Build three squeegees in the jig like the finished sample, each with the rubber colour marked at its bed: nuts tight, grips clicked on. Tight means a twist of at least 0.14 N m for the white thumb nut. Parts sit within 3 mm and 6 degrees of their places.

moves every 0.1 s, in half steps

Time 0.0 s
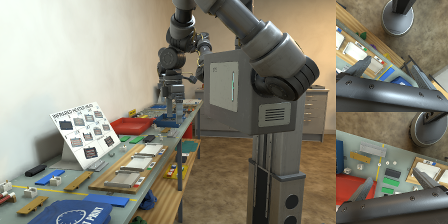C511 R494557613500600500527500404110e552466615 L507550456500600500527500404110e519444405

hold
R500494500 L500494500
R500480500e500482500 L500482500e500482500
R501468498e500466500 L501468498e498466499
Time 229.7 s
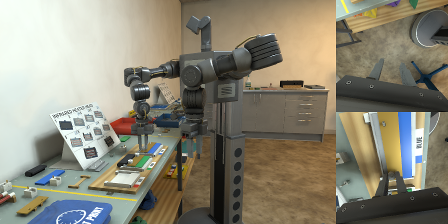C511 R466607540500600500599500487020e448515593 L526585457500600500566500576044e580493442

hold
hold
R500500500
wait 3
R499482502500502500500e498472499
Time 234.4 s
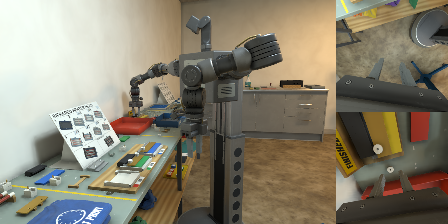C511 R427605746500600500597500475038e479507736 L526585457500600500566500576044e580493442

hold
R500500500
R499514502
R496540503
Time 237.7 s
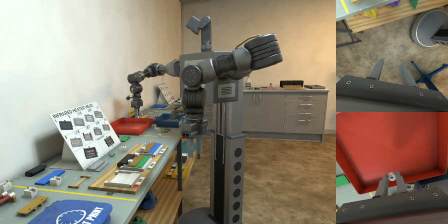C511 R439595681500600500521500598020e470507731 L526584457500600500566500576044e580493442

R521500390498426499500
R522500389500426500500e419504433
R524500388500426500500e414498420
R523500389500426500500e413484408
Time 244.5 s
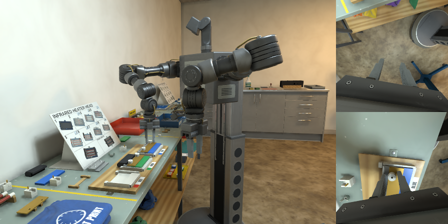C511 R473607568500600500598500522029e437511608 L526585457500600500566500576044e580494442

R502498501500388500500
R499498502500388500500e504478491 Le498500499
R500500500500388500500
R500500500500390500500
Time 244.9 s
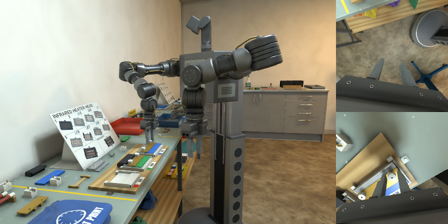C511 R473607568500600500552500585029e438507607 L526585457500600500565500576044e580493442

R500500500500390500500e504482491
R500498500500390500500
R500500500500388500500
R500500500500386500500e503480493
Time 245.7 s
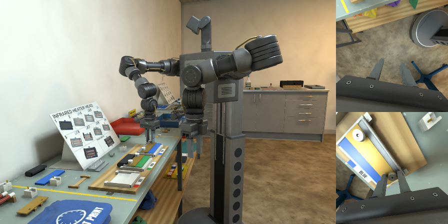C511 R473607568500600500413500550029e440499603 L526585457500600500565500576044e580493442

R499500502500388500500e506482492
R499500502500388500500e500494500
R500500500500388500500
R500500500500390500500
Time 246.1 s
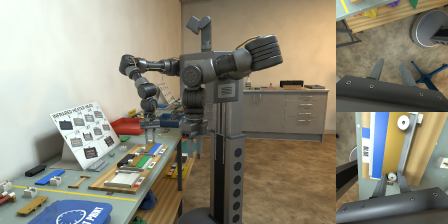C511 R473607568500600500404500472029e441498602 L526585457500600500566500576044e580494442

R500500500500390500500e500498500
R500500500500390500500e495504506
R500500500500390500500
R500500500500388500500e501498498
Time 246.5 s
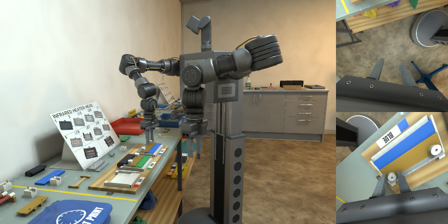C511 R473607568500600500452500412029e441497602 L526584457500600500566500576044e580493442

R500500500500386500500e499506502
R500500500500394500486
R500500500500424500500
R500498500500460500500
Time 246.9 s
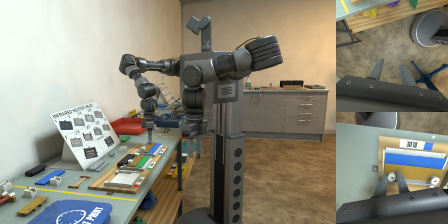C511 R473607568500600500514500401021e441497602 L526585457500600500566500576044e580494442

hold
R500500500500496500500
hold
R500500500500500500493
R500500500500500500504
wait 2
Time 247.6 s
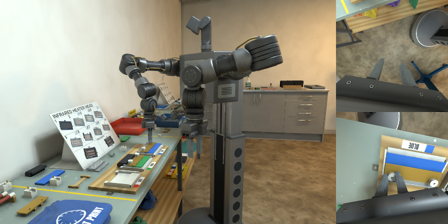C511 R473607568500600500518500402021e441496602 L526585457500600500566500576044e580494442

R500500500500524500500
R500500500500550500500
R500500500500582500500
R500500500500602500500
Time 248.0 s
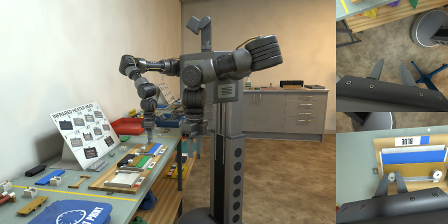C511 R473607568500600500486500401021e441498603 L526585457500600500566500576044e580494442

R500500500500614500500
R502500501500614500500e493516510
R502498501500616500500
R502498501500616500500
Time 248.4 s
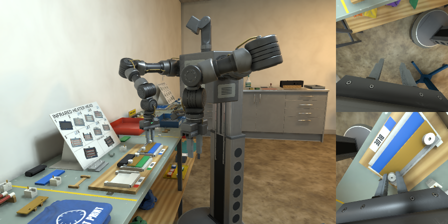C511 R473607568500600500418500442021e439502605 L526585457500600500565500576044e580493442

R500500500500616500500
R500500500500616500500
R502498501498616499500e496518509
R502498501500618500500
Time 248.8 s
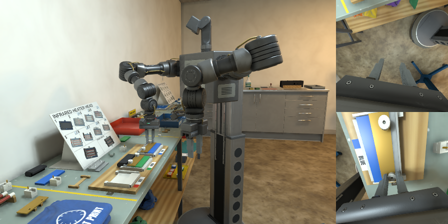C511 R473607568500600500403500522021e438507607 L526585457500600500566500576044e580494442

R502498501500614500500
R500500500498616499500e496514509
R500500500498616499500
R500498500500618500500
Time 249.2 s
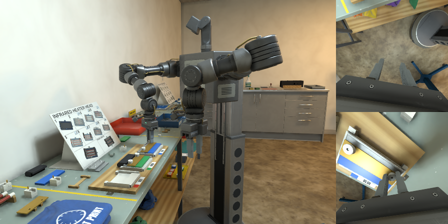C511 R473607568500600500450500587021e437510609 L526585457500600500566500576044e580494442

R500498500500616500500
R500498500498616499500e498500504
R500498500498616499500e502490496
R502498501500616500500
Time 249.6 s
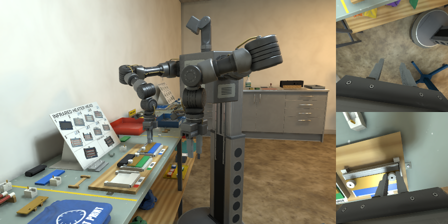C511 R473607568500600500531500595021e437511609 L526585457500600500566500576044e580494442

R502498501500614500500
R500498500500616500500e502494496
R500498500498618499500e503488495
R502498501499616502500
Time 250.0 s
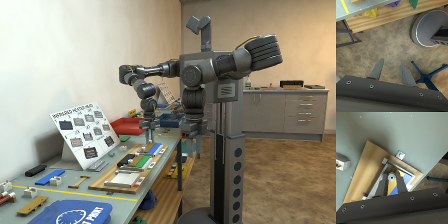C511 R473607568500600500591500542021e437511609 L526584457500600500566500576044e580493442

R502498501500616500500
R500498500500614500500e501496498
R500500500498598499500e498484499
R500498500500572500515 Le497494501
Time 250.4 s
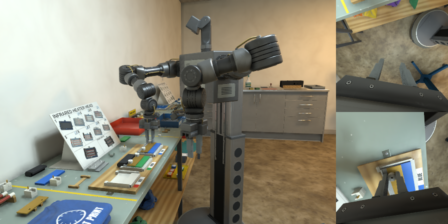C511 R473607568500600500594500467021e437511609 L526585457500600500566500576044e580494442

R502498501500520500508
R500498500500468500500
R500500500500424500500
R500498500500400500500
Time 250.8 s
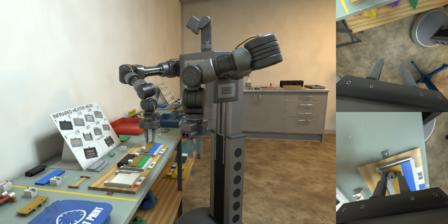C511 R473607568500600500598500478029e437510608 L526585457500600500566500576044e580493442

R502500501500388500500
R501500503500388500500e504480491
R499500502500388500500
R499498502500388500500
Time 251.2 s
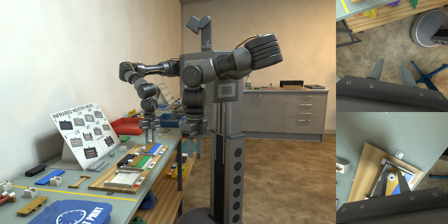C511 R473607568500600500584500554029e438507607 L526585457500600500565500576044e580492442

R500500500500388500500e504480491
R500498500500388500500
R500498500500388500500
R500498500500386500500e503478493
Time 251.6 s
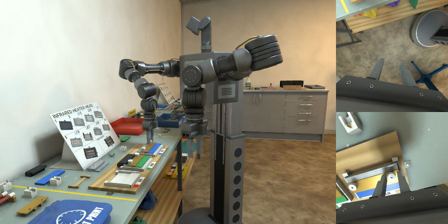C511 R473607568500600500519500598029e439503605 L526585457500600500566500576044e580493442

R499500502500386500500
R500500500500388500500
R502502501500390500500e507480490
R500498500500388500500
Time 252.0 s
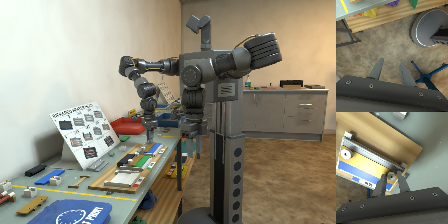C511 R473607568500600500442500582029e440499603 L526585457500600500566500576044e580493442

R500498500500388500500
R500498500500388500500e500496500
R500500500500388500500
R500500500500388500500
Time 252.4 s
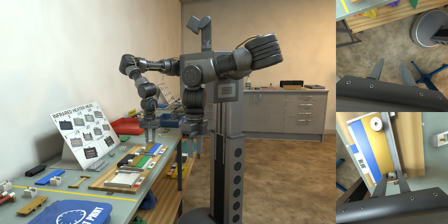C511 R473607568500600500401500515029e441497602 L526585457500600500565500576044e580493442

R500500500500388500500e495506506
R502500501500386500500
R500500500500388500500
R499500502500388500500e500494500
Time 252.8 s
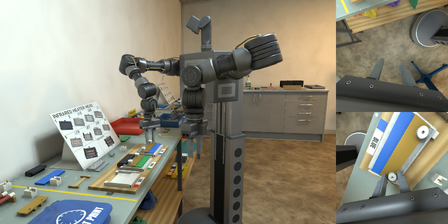C511 R473607568500600500420500440029e441497602 L526585457500600500566500576044e580493442

R500498500500388500500e498506504
R500500500500388500500
R500500500500388500500
R499500502500394500486
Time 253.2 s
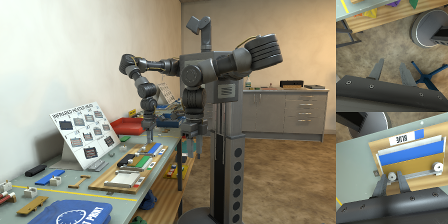C511 R473607568500600500488500401029e441496602 L526584457500600500566500576044e580493442

R500498500500424500500
R500498500502460501500
R500500500500484500500
hold
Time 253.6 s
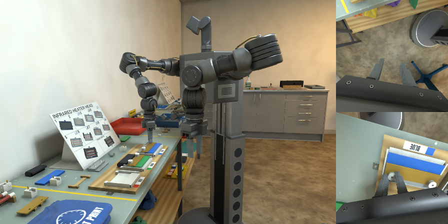C511 R473607568500600500525500403020e442495601 L526585457500600500566500576044e580493442

hold
R500500500502500501494
hold
hold
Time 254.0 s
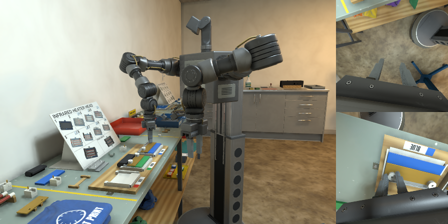C511 R473607568500600500525500403020e442495600 L526585457500600500566500576044e580493442

R500500500500524500500
R500500500500550500500
R500500500500576500500e496506505
R500500500500596500500
